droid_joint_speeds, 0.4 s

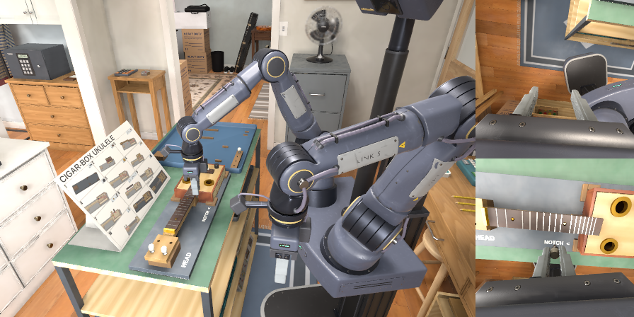R joints -28 37 -22 92 -8 59 25, 470 -136 983, 0 0 -100, -18 -98 0, 16. L joints 35 -8 26 108 -16 77 -23, 300 320 1114, 2 -1 -100, -30 -96 1, 58. Torso joints 523. Base. Camera 436 727 1606, -11 -85 -51, -99 14 -2

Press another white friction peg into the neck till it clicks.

[-0.15, 0.51, 0.13, -0.70, 0.11, 0.28, 0.27, 1.00, 0.00, 0.00, 0.00, 0.00, 0.00, 0.00, 0.00, 0.47, 0.000, 0.000, 0.000, 0.000]
